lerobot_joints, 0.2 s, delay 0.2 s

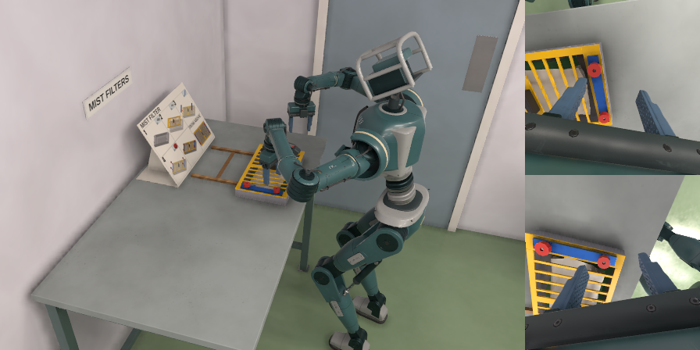R joints 93 24 -80 101 -86 101 125, 425 -55 140, 1 -1 -100, -74 -67 0, 70. L joints 120 78 -107 125 -77 97 -138, 340 327 143, -1 0 -100, 8 100 0, 70. Torso joints 359. Base. Camera -371 1617 1171, 41 -71 -57, -86 -52 2
{"right_j1.pos": 92.7, "right_j2.pos": 24.0, "right_j3.pos": -79.9, "right_j4.pos": 101.1, "right_j5.pos": -85.9, "right_j6.pos": 100.8, "right_j7.pos": 125.2, "right_grip.pos": 64, "left_j1.pos": 120.1, "left_j2.pos": 78.3, "left_j3.pos": -106.9, "left_j4.pos": 125.0, "left_j5.pos": -77.5, "left_j6.pos": 97.4, "left_j7.pos": -138.0, "left_grip.pos": 64, "t1.pos": 359.4, "forward.pos": 0.0, "left.pos": 0.0, "turn_left.pos": 0.0}

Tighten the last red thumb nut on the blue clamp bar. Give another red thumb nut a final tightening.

{"right_j1.pos": 99.0, "right_j2.pos": 28.3, "right_j3.pos": -82.9, "right_j4.pos": 101.9, "right_j5.pos": -79.9, "right_j6.pos": 99.8, "right_j7.pos": 108.9, "right_grip.pos": 64, "left_j1.pos": 123.2, "left_j2.pos": 80.4, "left_j3.pos": -105.4, "left_j4.pos": 121.8, "left_j5.pos": -76.1, "left_j6.pos": 102.4, "left_j7.pos": -129.4, "left_grip.pos": 64, "t1.pos": 359.3, "forward.pos": 0.0, "left.pos": 0.0, "turn_left.pos": 0.0}
